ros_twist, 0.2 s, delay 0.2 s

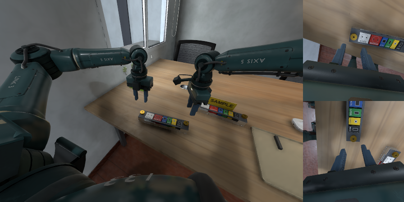R 477 3 907, 0 0 -100, 92 38 0, 40. L 452 245 906, -1 1 -100, 7 -100 -1, 40. Base. Head 24 40. Camera 107 34 1228, 70 31 -64, 41 -91 0

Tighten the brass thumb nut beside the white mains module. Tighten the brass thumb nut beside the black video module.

finished: true
